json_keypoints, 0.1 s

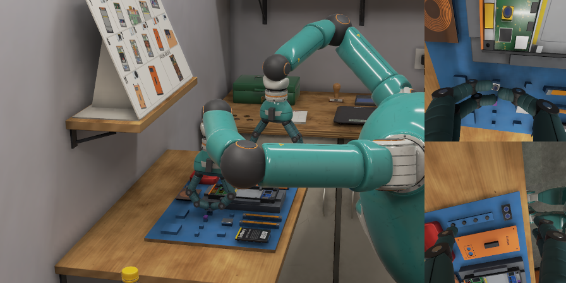R 386 -145 981, 0 0 -100, -99 17 0, 126, tips 0 -75 146, 12 74 147, -12 74 147. L 500 156 925, 7 14 -99, -100 0 -7, 4, tips 0 12 130, 12 -12 131, -12 -5 129. Base. Camera 89 1681 1602, 24 -92 -30, -97 -25 -2
{"right": {"points": [386.2, -145.3, 1100.9, 458.1, -157.6, 980.8, 314.0, -133.3, 981.0], "thumb": [0.0, -74.9, 145.6], "index": [11.5, 73.7, 146.7], "middle": [-11.5, 73.7, 146.7]}, "left": {"points": [491.5, 139.5, 1043.9, 488.2, 156.2, 924.5, 511.7, 156.3, 926.2], "thumb": [0.0, 12.3, 129.5], "index": [11.5, -11.7, 130.8], "middle": [-11.5, -5.1, 129.0]}, "base": [0.0, 0.0, 0.000]}

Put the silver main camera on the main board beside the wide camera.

{"right": {"points": [386.1, -145.3, 1100.9, 458.0, -157.6, 980.9, 314.0, -133.4, 981.0], "index": [11.5, 73.6, 146.8], "middle": [-11.5, 73.6, 146.8]}, "left": {"points": [490.8, 128.0, 1063.9, 488.7, 144.6, 944.6, 508.9, 145.2, 946.1], "thumb": [0.0, 8.9, 127.6], "index": [11.5, -8.2, 128.8], "middle": [-11.5, -5.0, 128.8]}}
